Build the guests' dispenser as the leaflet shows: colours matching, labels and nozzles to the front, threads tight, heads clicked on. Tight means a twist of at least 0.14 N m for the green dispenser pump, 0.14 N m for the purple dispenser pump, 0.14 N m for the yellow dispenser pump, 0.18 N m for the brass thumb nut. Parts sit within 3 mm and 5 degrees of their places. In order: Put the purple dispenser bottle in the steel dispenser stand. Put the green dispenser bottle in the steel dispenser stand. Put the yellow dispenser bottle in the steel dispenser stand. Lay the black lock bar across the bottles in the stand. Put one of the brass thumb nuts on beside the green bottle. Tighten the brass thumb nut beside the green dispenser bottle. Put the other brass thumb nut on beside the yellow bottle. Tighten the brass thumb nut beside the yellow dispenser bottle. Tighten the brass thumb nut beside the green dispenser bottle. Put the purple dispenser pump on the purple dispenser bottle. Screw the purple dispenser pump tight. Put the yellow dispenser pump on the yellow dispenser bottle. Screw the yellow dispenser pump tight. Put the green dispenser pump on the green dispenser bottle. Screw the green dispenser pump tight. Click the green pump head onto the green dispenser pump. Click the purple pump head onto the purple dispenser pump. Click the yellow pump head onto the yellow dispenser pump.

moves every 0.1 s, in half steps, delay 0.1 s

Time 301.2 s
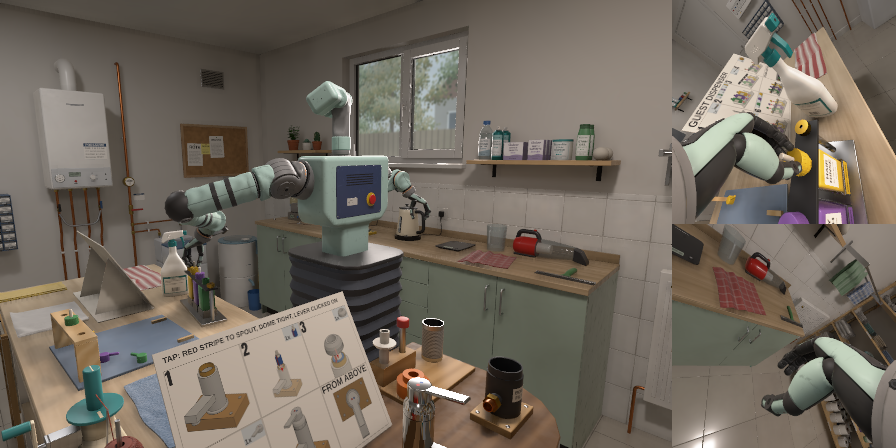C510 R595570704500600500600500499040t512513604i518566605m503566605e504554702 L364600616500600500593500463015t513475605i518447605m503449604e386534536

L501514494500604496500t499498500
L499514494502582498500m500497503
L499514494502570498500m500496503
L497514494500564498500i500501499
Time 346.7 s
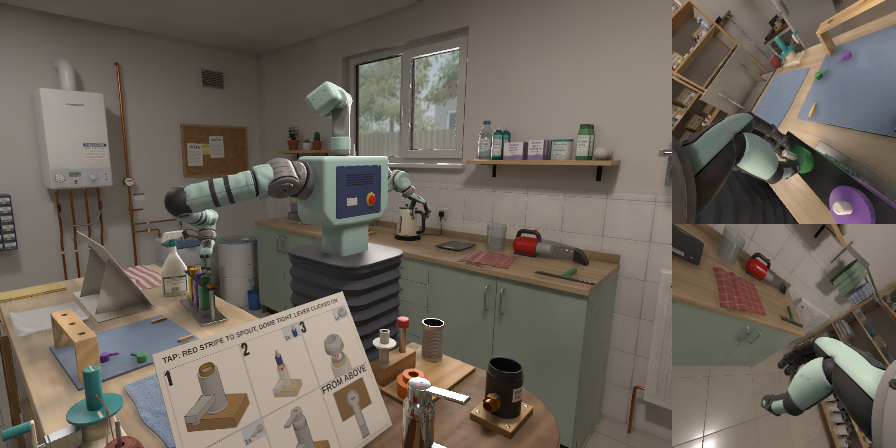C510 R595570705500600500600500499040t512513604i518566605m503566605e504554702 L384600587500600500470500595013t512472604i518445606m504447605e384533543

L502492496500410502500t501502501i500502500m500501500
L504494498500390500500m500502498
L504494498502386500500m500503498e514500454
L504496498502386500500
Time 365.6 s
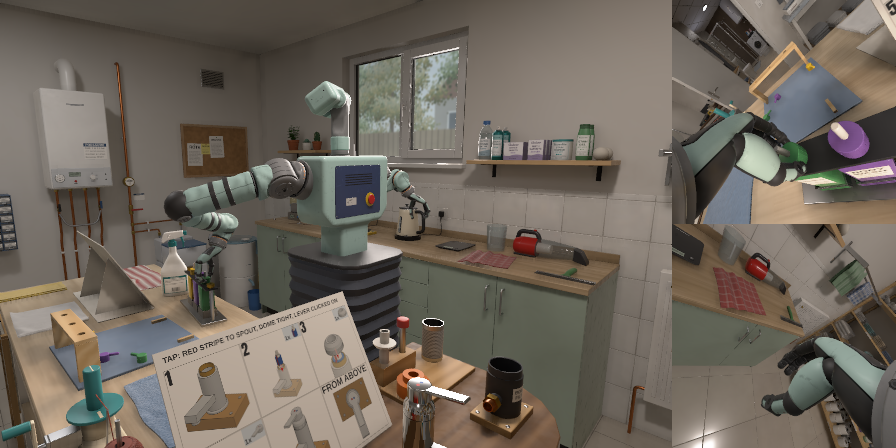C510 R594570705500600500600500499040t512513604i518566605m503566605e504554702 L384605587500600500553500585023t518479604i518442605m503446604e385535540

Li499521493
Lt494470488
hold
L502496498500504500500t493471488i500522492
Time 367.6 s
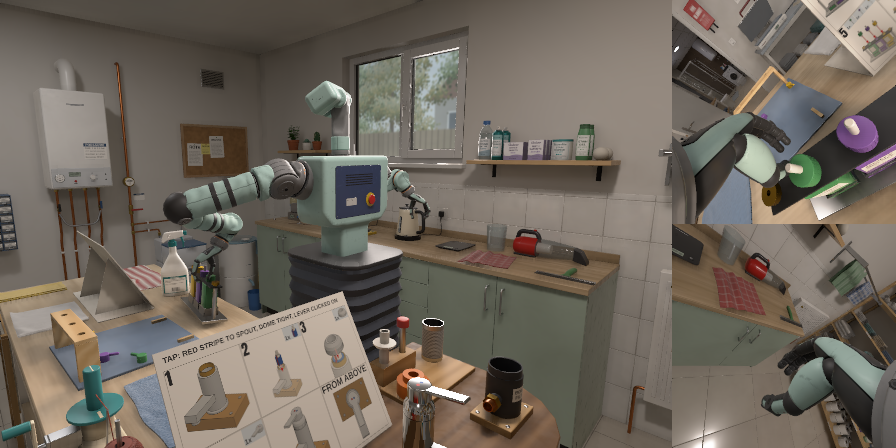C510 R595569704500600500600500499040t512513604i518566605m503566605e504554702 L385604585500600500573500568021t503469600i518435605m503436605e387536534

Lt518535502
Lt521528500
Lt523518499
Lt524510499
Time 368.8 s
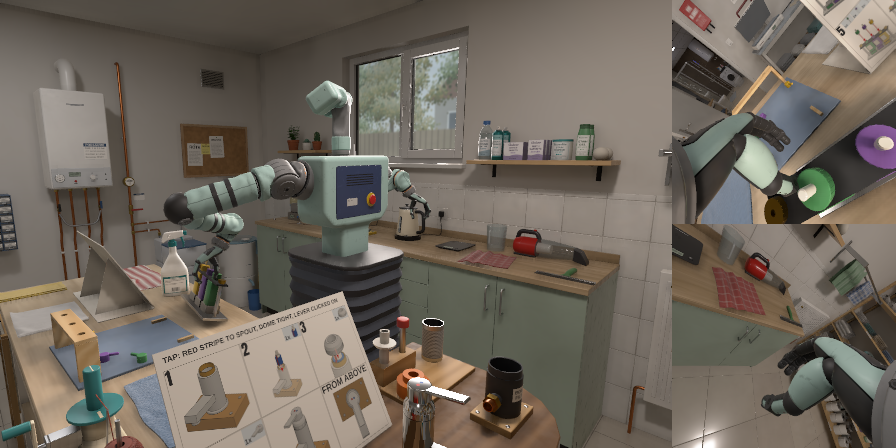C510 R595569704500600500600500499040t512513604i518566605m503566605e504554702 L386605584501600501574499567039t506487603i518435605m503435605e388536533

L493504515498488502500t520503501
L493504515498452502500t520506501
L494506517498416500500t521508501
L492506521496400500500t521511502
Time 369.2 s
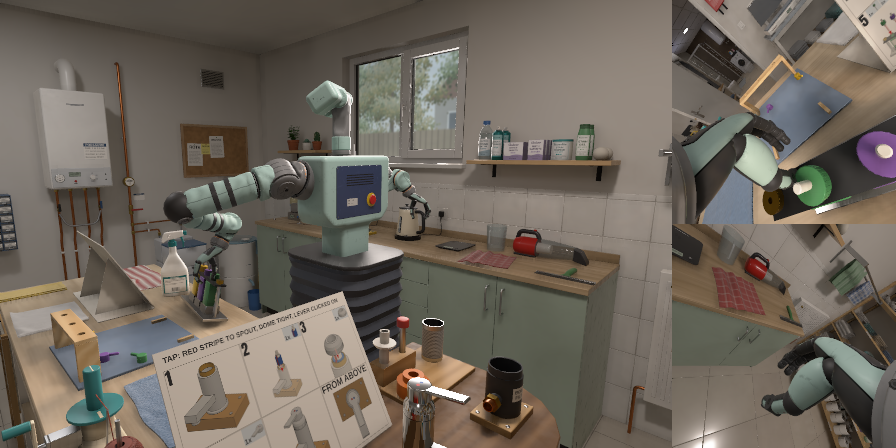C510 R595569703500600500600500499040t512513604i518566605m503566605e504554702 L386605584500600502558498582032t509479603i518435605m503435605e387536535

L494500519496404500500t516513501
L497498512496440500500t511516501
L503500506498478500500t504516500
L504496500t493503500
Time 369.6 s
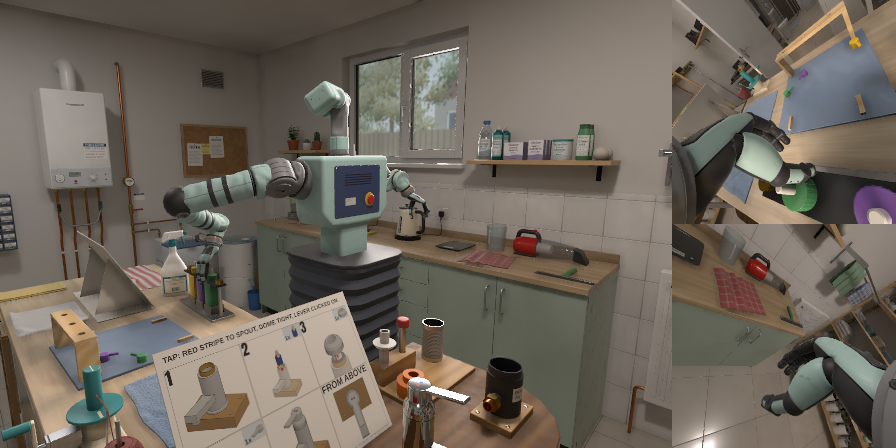C510 R594570705501600500600499499040t512513604i518566605m503566605e504554702 L384606587500600500508500600043t527490604i518435605m503435605e383533544

L505494493500498500500t490496500
Lt489494500
Lt493494500
L517500490t490496500i500503500m500503500
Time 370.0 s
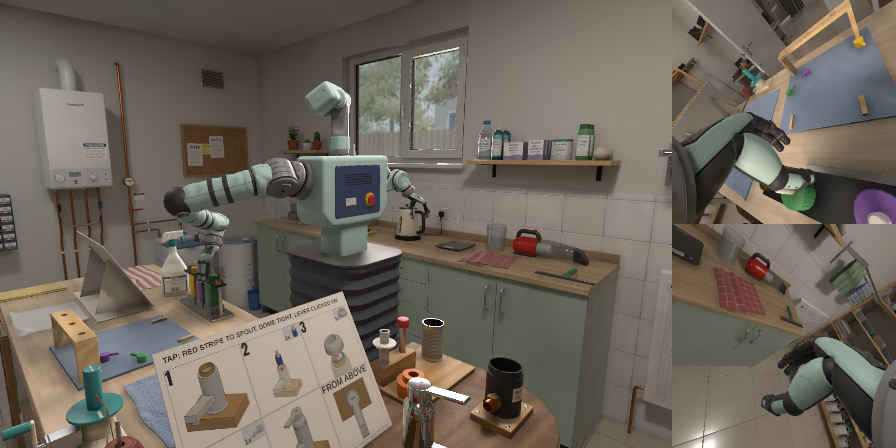C510 R594570704500600500600500499040t512513604i518566605m503566605e504554702 L384605586500600500506500600045t521492604i518435605m503435605e383532544

L593500447t491494500i500505500m500505500
L662500406m500505500
L626496427t489495500i500505500m500505500
L561496466t483499501i500505500m500505500
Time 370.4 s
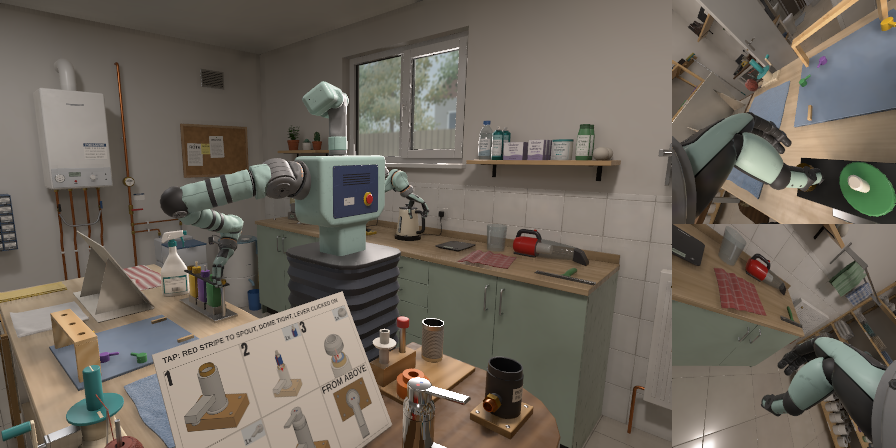C510 R593569705501600500600499499040t512513604i518566605m503566605e505554702 L403606575499600501506499600046t530498603i518439605m503439605e385532538

Lt486500501i500505500m500505500
Li500505500m500505500
L508498497t485499501i500505500m500505500
L510498497500506498500t486499501i500505500m500505500
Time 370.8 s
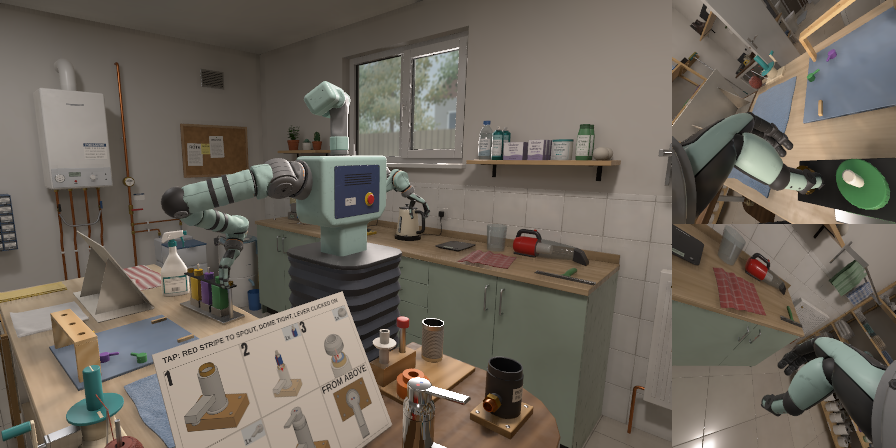C510 R594569705500600500600500499040t512513604i518566605m503566605e505554702 L406606573500600500505500600042t527500604i518445605m503445605e385532537

L510498497500530500500t486499500i500505500m500505500
L510498497498556500500t486500500i500505500m500505500e504520500
L512498497498566498500t486499501i500505500m500505500e506520495
L510496495500562500500i500505500m500505500e507514489
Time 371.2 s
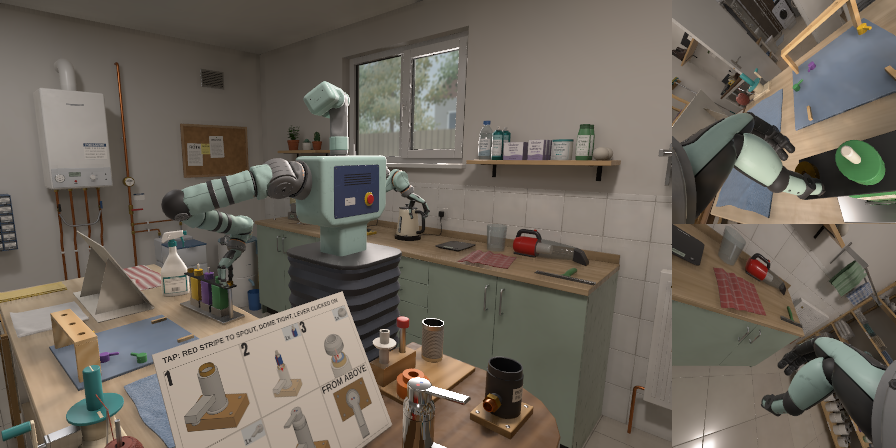C510 R594570705500600500600500499040t512513604i518566605m503566605e504554702 L407606573500600500532500595041t521505604i518451605m503451605e386534537

L504496496500540500500i500506500m500505500
L500498496500514500500i500504500m500501500
Lt500491500i499505497m500502498
Lt499499500i500502500m500502500
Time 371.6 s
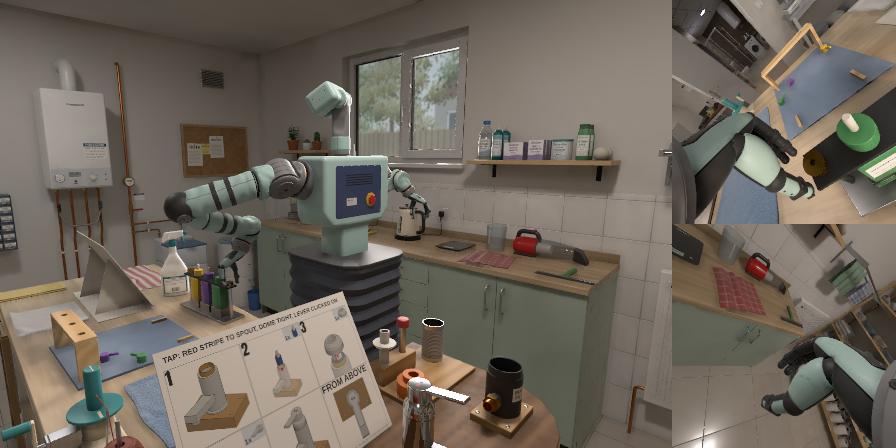C510 R595570704500600500600500499040t512513604i518566605m503566605e504554702 L408606572500600500553500585032t513501605i518457606m503456605e387536535

Lt499497499i500501500
Lt500497500
Lm500501500
L504498498t500494500
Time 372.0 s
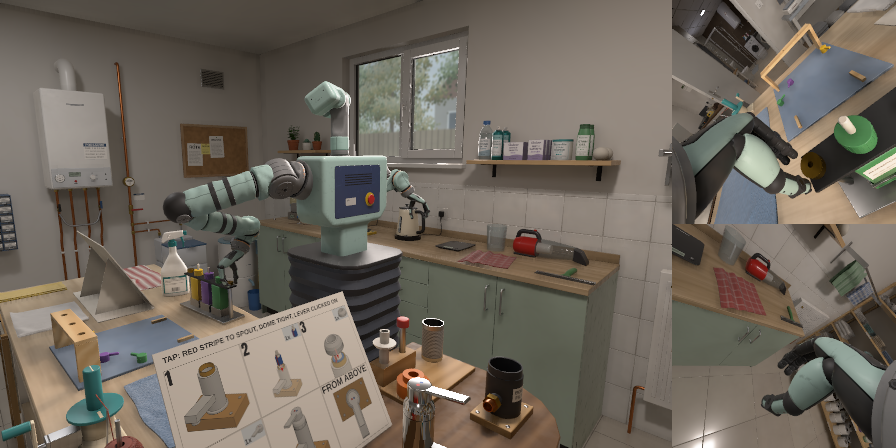C510 R594570705500600500600500499040t512513604i518566605m503566605e504554702 L407606573500600500553500585024t513495605i518460605m503458606e387536535

Lt500493500
Lt500490500
Lt500488500
Lt500489500
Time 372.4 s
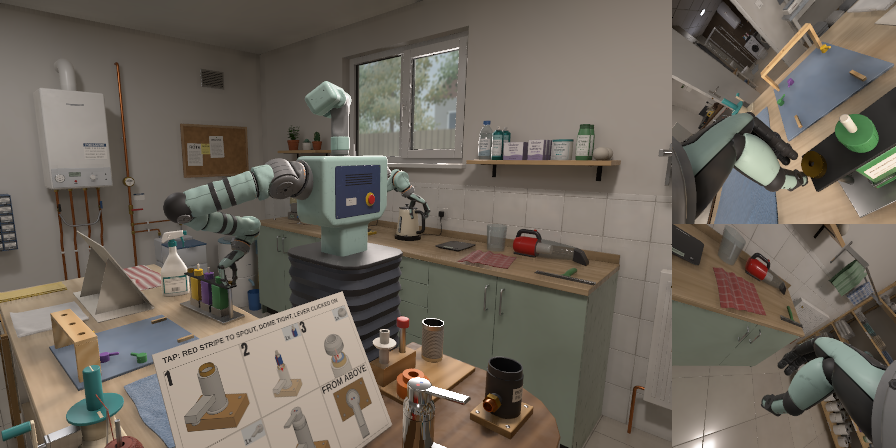C510 R594570705500600500600500499040t512513604i518566605m503566605e504554702 L407606573500600500553500585014t513487605i517461604m503458605e387536535

Lt500490500
Lt500491500
L504492498t500496500i500486501m500489500
L508482495t500504500i500480501m500483501
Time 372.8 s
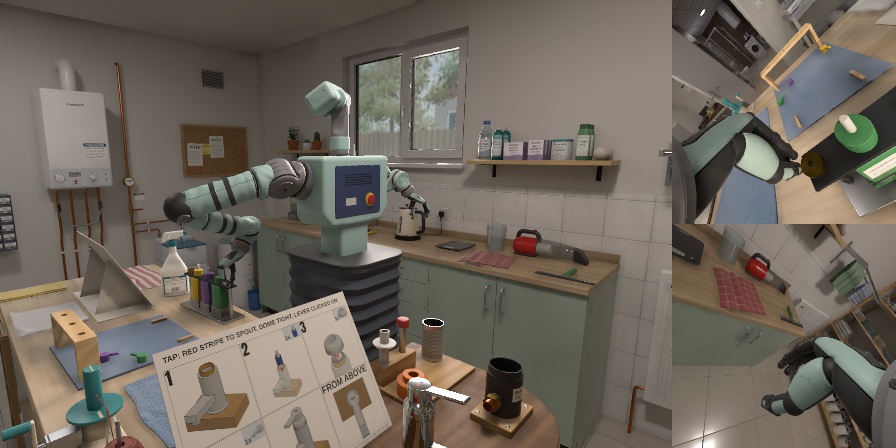C510 R594570705500600500600500499040t512513604i518566605m503566605e504554702 L408606573500600500553500585003t513475605i518461605m503458605e387536535

L510478497500496500500t500511499i500477500m500481500
L507480507500488500500t500512500i500483500
L504484516500482500500i500490500m500490499
L504486520500482500500
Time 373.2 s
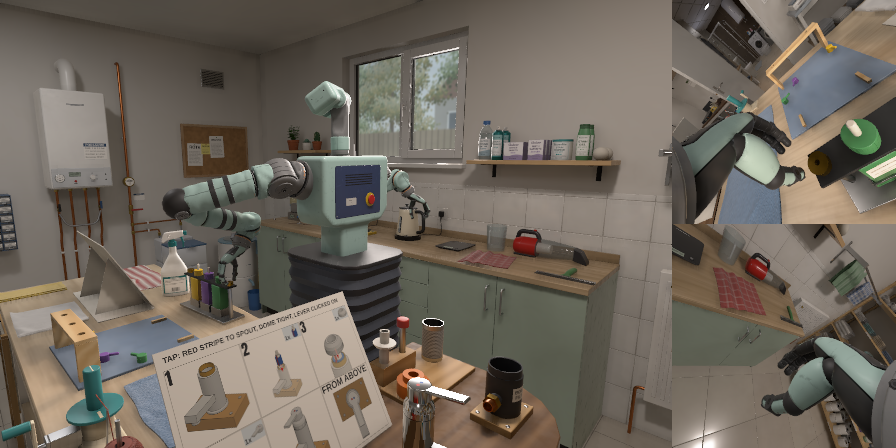C510 R594570705500600500600500499040t512513604i518566605m503566605e504554702 L409602574500600500548500588034t513485605i518437605m503438605e386533537

L495488527500476500500t500502500
L479492536500460500500m500499500
L466496544500448500500
L458498544500442500500
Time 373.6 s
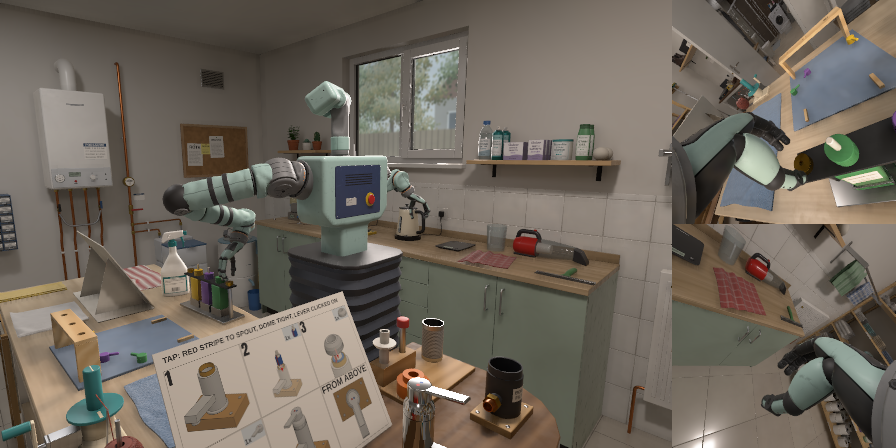C510 R594570705500600500600500499040t512513604i518566605m503566605e504554702 L406600581500600500525500597040t513487605i518434605m503434605e383531543

L457496536500434500500
L466496525500422500500
L477498514502412502500
L490500505502404502500
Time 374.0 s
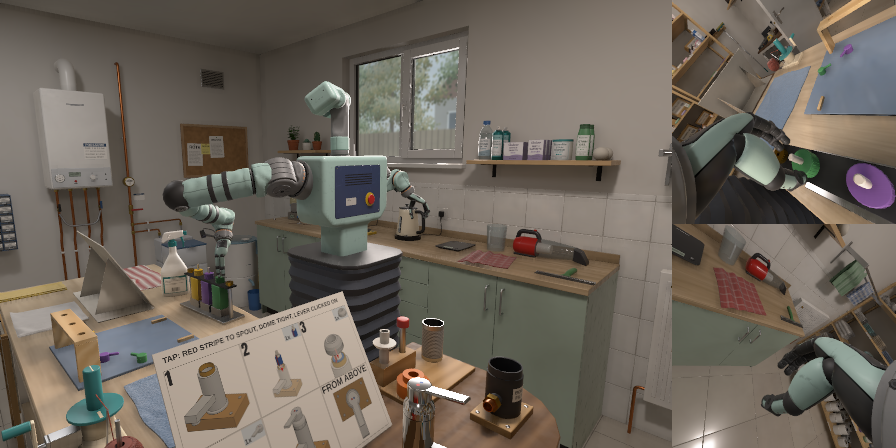C510 R594570705500600500600500499040t512513604i518566605m503566605e504554702 L397600588500600499469501595041t513487605i518434605m503434605e382528547

L500500498500420500500e507502469
L502498498500460500500
L502498498
hold
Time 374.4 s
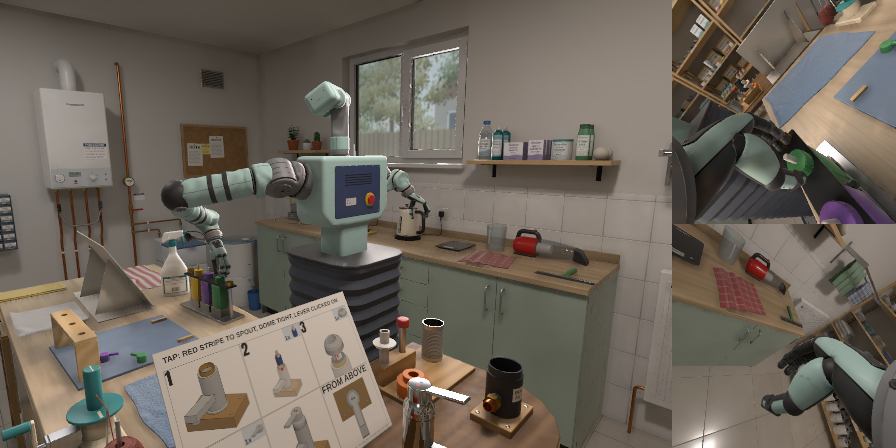C510 R594569704500600500600500499040t512513604i518566605m503566605e504554702 L396601589500600499430501571041t513487605i518434605m503434605e383528543

hold
L502510500
L502522498
L500520496
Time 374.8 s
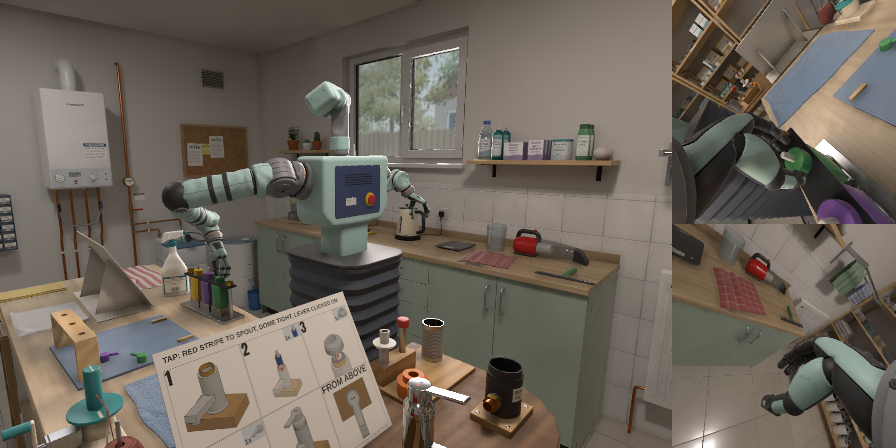C510 R594570705500600500600500499040t512513604i518566605m503566605e504554702 L396604589500600499430501571041t513487605i518434605m503434605e383530543

L500514496
L502506498
hold
hold
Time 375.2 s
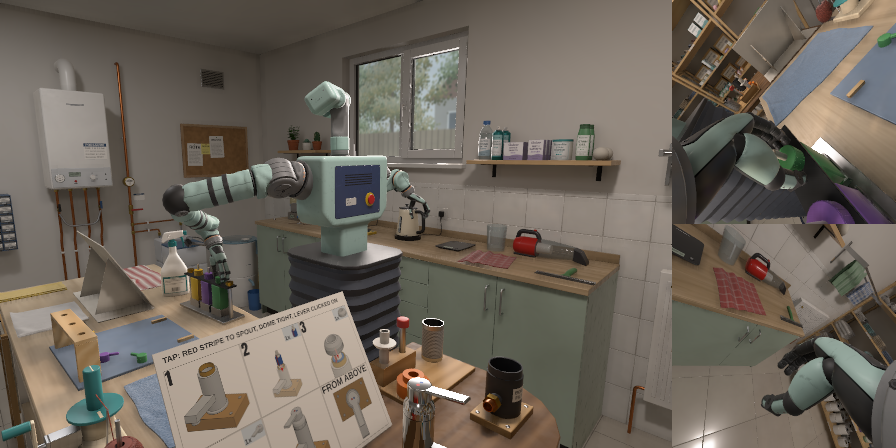C510 R594570705500600500600500499040t512513604i518566605m503566605e504554702 L396606589500600499430500572041t513487605i518434605m503434605e383531543

Lt500496500i500503500m500503500
L502498500t500494500i500505500m500505500
Li500505500
Lt500495500i500506500m500505500
Lt500495500i500506500m500505500
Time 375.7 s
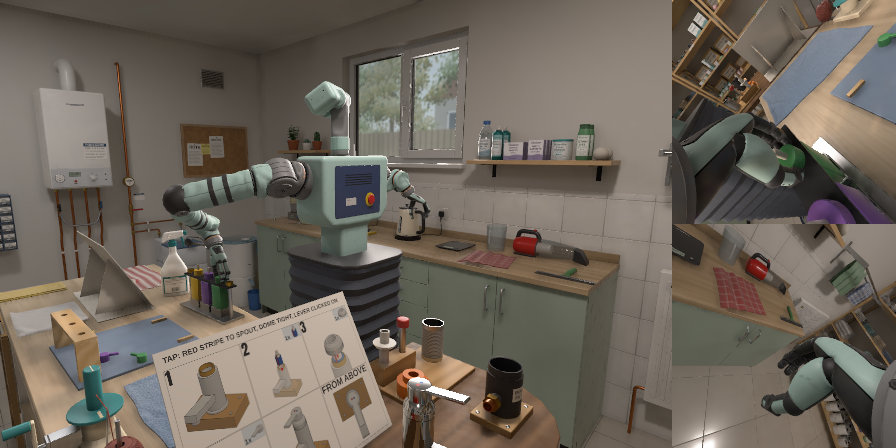C510 R594570705500600500600500499040t512513604i518566605m503566605e504554702 L396606589500600499430500572031t513483605i518439605m503438605e383531543

Lt500500499i500506500m500505500
Li500501499m500505500
Lt500493499i500504499m500501500
Lt501483497i500508498m500501499
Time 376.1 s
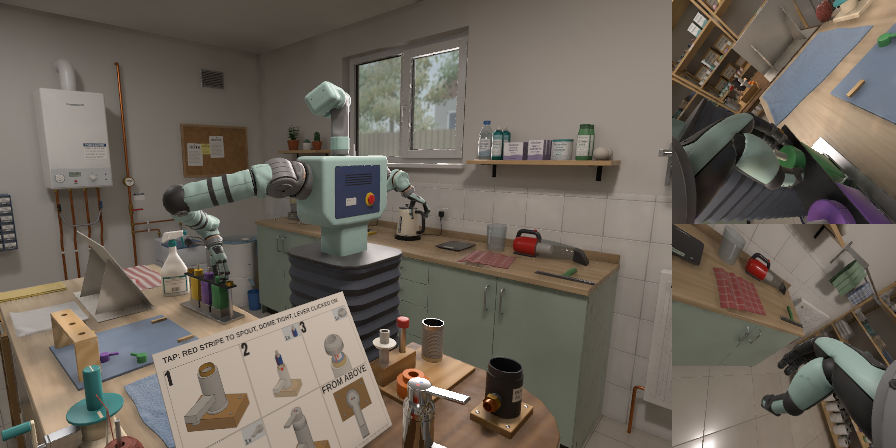C510 R594570705500600500600500499040t512513604i518566605m503566605e504554702 L396606589500600499430500572028t513484604i518443605m503443605e383531543

Lt502475494i500513497m500504498
Lt502476493i499515496m500507498
L496498496502502500500i499515495m500508497
L489498495502506500500
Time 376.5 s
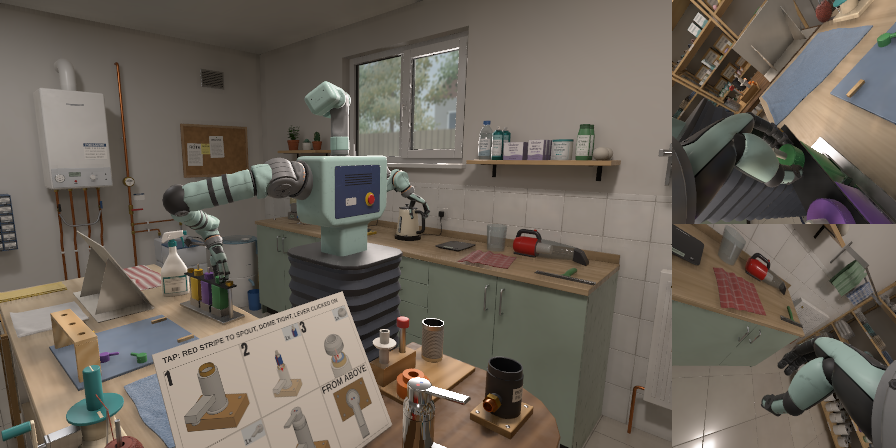C510 R594570705500600500600500499040t512513604i518566605m503566605e504554702 L396606589500600500430500572024t512480605i518443606m503442605e383531543

L488496497500508500500
L484496498500508502500t504478493m501508497
L480498496500508502500
L475498494500508502500
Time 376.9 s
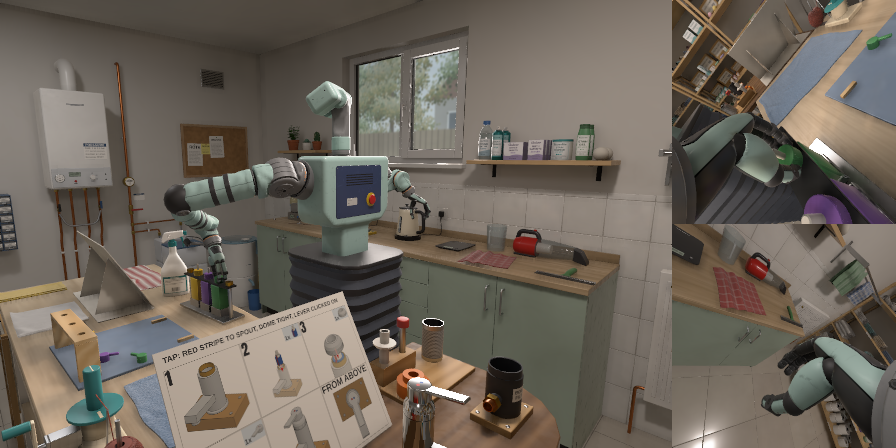C510 R595570705500600500600500499040t512513604i518566605m503566605e504554702 L394606588500600500434500575024t512478604i518442606m502440605e383531543

L473498495500508502500t503481494i499518495m502511497
L472500497500506502500
hold
L482500502t505485495m502516495
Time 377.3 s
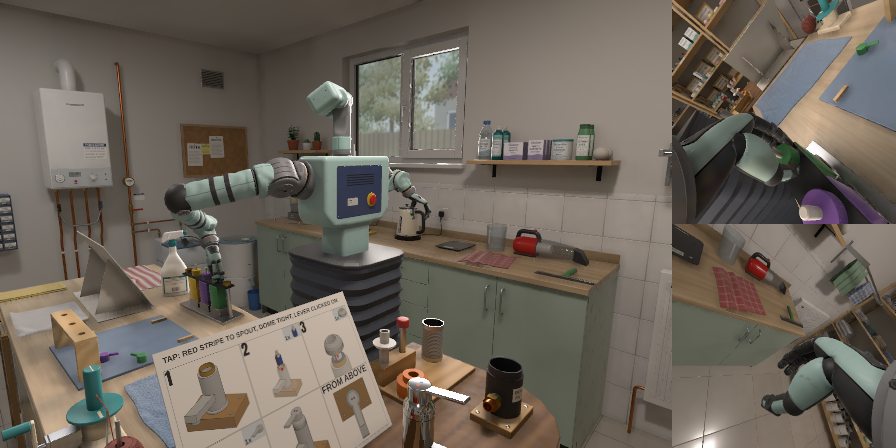C510 R595570705500600500600500499040t512513604i518566605m503566605e504554702 L391606587500600500438500578013t512470602i518449604m503439606e383531544

L492498503500502500500t501492497m500512497
hold
Lt501493497
Lt501493497i500506498m500509497
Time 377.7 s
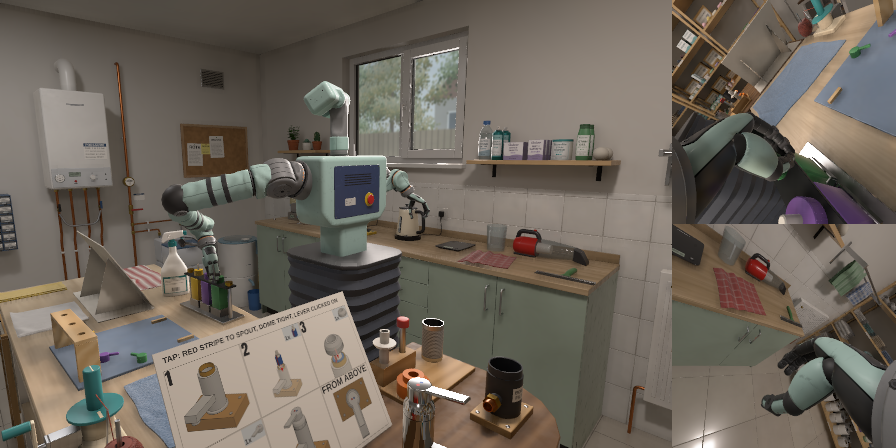C510 R594569704501600500600499499040t512513604i518566605m503566605e504554702 L389606587500600500439501579000t513462600i517455602m504444605e383531544

Lt501492497
Li500507498m500509497
Lt502494498
Lt501501501i499502499m500506498
Lt500507503i500498501m500505499
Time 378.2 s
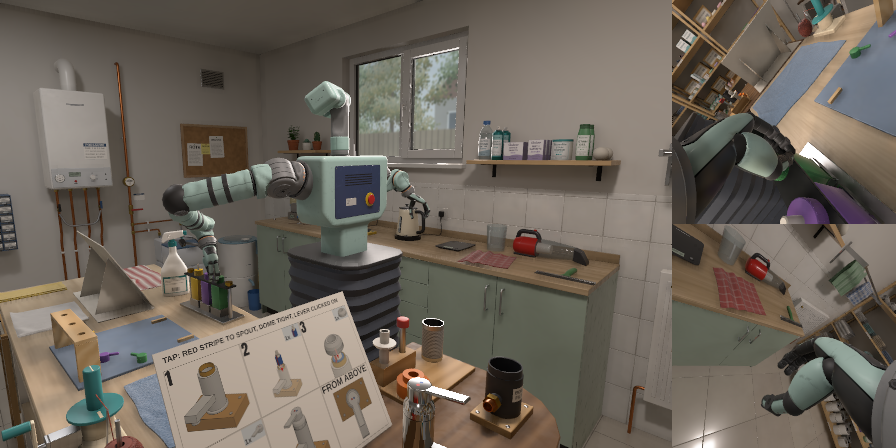C510 R594569704500600500600500499040t512513604i518566605m503566605e504554702 L389606587500600500439500579000t513461600i518455603m504445605e383531544

L504496504502496500500t500510503i500495502m500502500
L504496500t500516503i500487502m499495500
L506496495500494500500t500520502i500482501m499491499
L505496493500494502500t500517501i500484500m500491499
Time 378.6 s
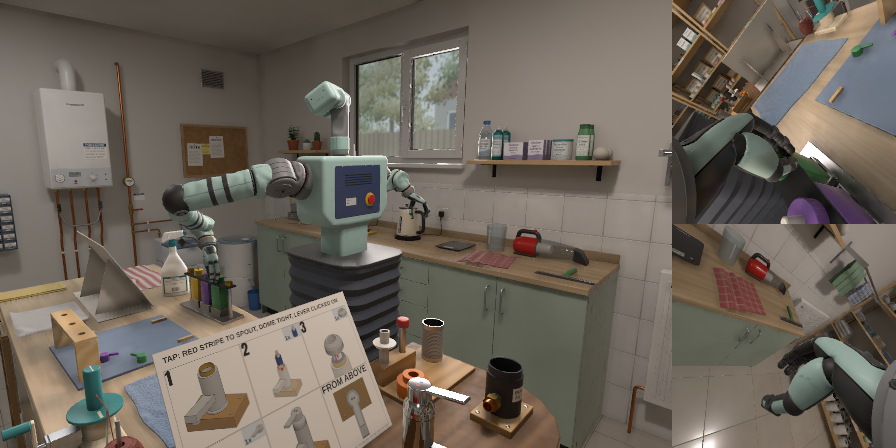C510 R594570705500600500600500499040t512513604i518566605m503566605e504554702 L389606587500600500437500578016t513474604i518447605m504443606e383531543

L505496493500494502500m500491499
L505498491500494500500m500496500
L505498489
L503498490500496500500
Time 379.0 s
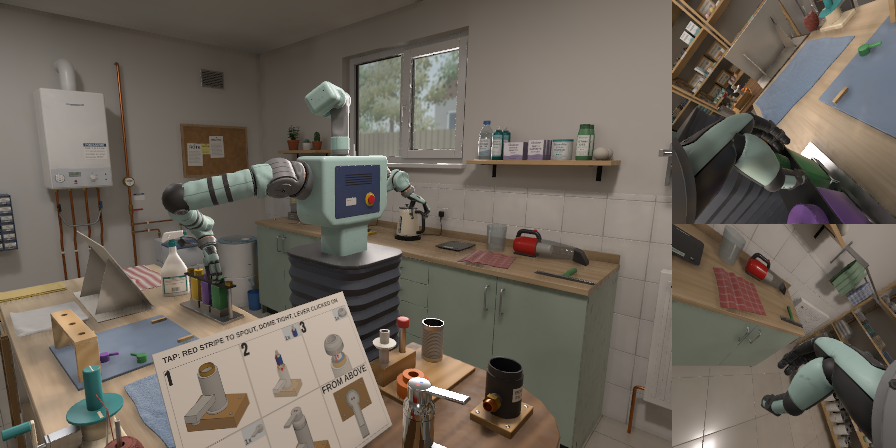C510 R594570705500600500600500499040t512513604i518566605m503566605e504554702 L390606586500600500434500575040t513487604i518434605m504433605e384530541

L503498492500494500500
L503498494500494500500
L506496495
L506496499
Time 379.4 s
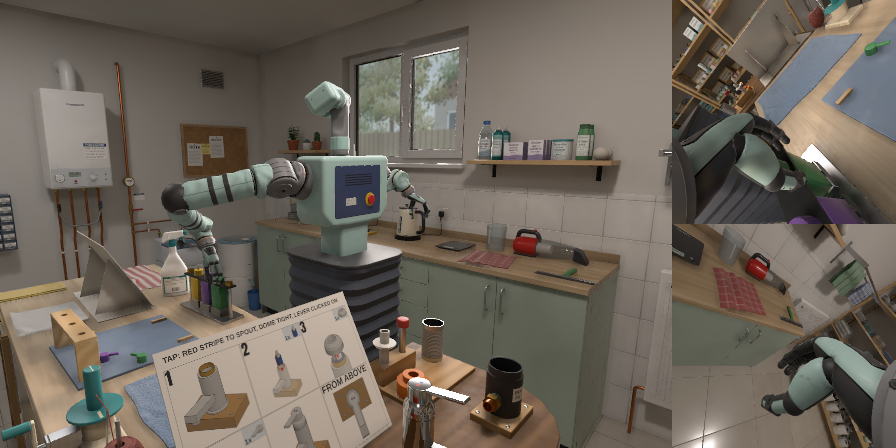C510 R594570705500600500600500499040t512513604i518566605m503566605e504554702 L391606584500600500431500573041t513488604i518434605m503433605e384530540

L509498505
L515498511
L517496514
L517496514
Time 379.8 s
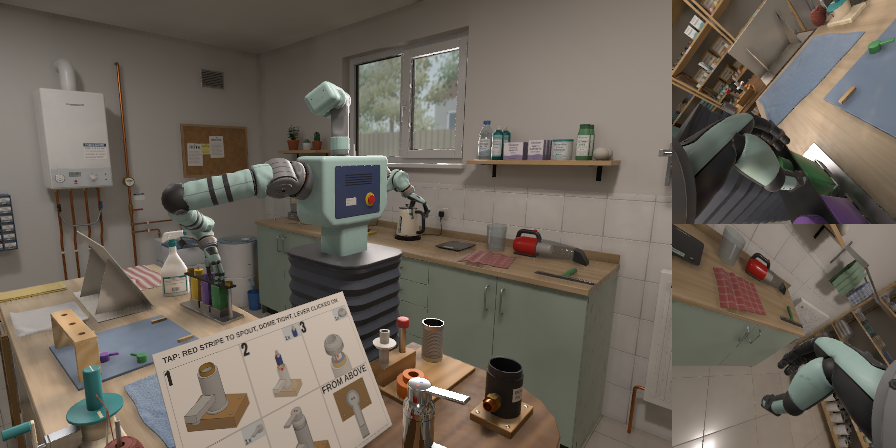C510 R594570705500600500600500499040t512513604i518566605m503566605e504554702 L392606585500600500431500573041t513488604i518434605m503433605e384530540

L517498512
L515498511
L511498507
hold
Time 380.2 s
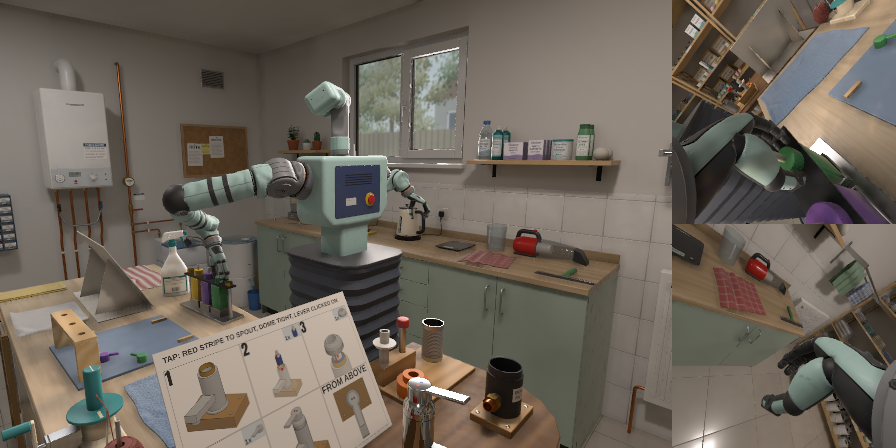C510 R594570705500600500600500499040t512513604i518566605m503566605e504554702 L396606588500600500431500573041t513488604i518434605m503433605e384531543

hold
L496498500500486500500
L492498503500472500500
L492498505500472500500
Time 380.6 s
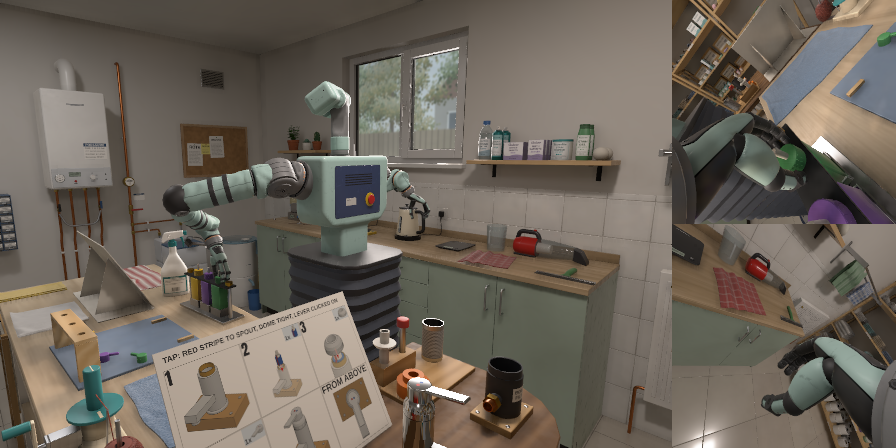C510 R594570705500600500600500499040t512513604i518566605m503566605e504554702 L396606589500600500428500570041t513488604i518434605m503433605e384531543

L493498507500478500500
L491498507502488500500
L491498509
L489496509
